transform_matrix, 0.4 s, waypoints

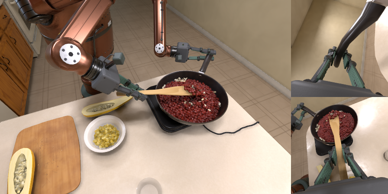R 588 -365 1138, 53 42 -74, 63 -78 0, 18. L 790 86 1071, 98 20 1, 1 2 -100, 25. Camera 760 -699 1548, -27 60 -75, 92 40 -1
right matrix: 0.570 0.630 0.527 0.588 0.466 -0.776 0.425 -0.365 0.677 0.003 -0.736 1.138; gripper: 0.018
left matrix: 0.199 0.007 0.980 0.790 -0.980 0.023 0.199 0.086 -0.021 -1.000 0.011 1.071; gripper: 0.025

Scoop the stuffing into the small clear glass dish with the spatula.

right matrix: 0.638 0.531 0.557 0.560 0.401 -0.847 0.349 -0.421 0.657 0.001 -0.754 1.144; gripper: 0.000
left matrix: 0.199 0.005 0.980 0.790 -0.980 0.013 0.199 0.086 -0.012 -1.000 0.008 1.071; gripper: 0.000
